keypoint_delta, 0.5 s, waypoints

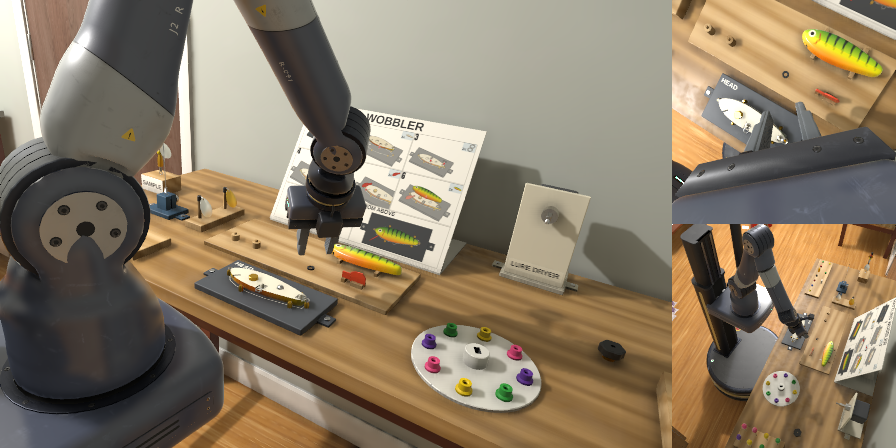R -5 325 680, -10 89 44, 97 -1 25, 36. Base. Camera 421, 3 38 92, 100 -9 0

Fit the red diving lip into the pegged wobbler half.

R585500539465502436432503491
